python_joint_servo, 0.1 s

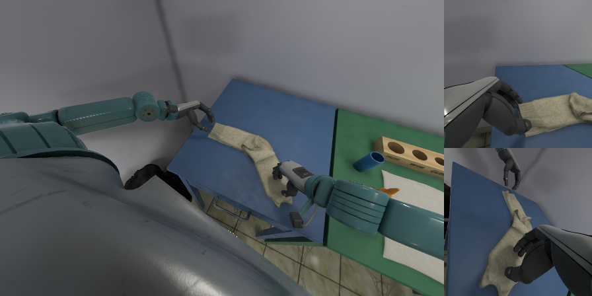R joints 86 35 -101 131 -145 63 -118, 390 -27 152, 1 0 -100, 68 73 1, 35, tips 15 21 124, 21 72 125, 4 71 126. L joints -20 67 9 124 61 -27 57, 449 301 170, 17 -67 -72, -97 -25 0, 37, tips 15 -20 125, 21 -73 125, 4 -73 125. Torso joints 225. Base. Camera 160 39 605, 44 30 -85, 57 -82 0
right.servo_j([1.507, 0.608, -1.770, 2.286, -2.536, 1.092, -2.064])
right.gripper.move(0.035)
right.move_thumb(0.015, 0.021, 0.124)
right.move_index(0.021, 0.072, 0.125)
right.move_middle(0.004, 0.071, 0.126)
left.servo_j([-0.349, 1.175, 0.163, 2.158, 1.073, -0.472, 0.994])
left.gripper.move(0.037)
left.move_thumb(0.015, -0.020, 0.125)
left.move_index(0.021, -0.073, 0.125)
left.move_middle(0.004, -0.073, 0.125)
torso.move(0.225)
base.move(0.000, 0.000, 0.000)

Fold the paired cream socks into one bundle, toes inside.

right.servo_j([1.470, 0.602, -1.790, 2.256, -2.582, 1.072, -2.066])
right.gripper.move(0.036)
right.move_index(0.021, 0.073, 0.125)
right.move_middle(0.004, 0.071, 0.125)
left.servo_j([-0.356, 1.181, 0.165, 2.147, 1.096, -0.450, 0.978])
